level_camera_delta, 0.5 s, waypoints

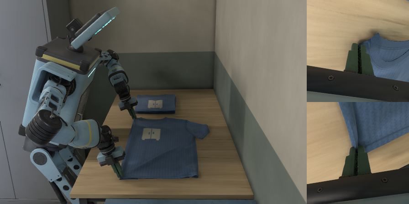R -173 808 1288, 33 94 -2, 94 -33 -6, 3. L -144 803 1934, 35 94 -2, 94 -35 -5, 3. Base. Camera 831, -1 34 94, 100 3 0

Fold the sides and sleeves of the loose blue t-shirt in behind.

R499501500501499499515 L498501501501501501511 B499500500
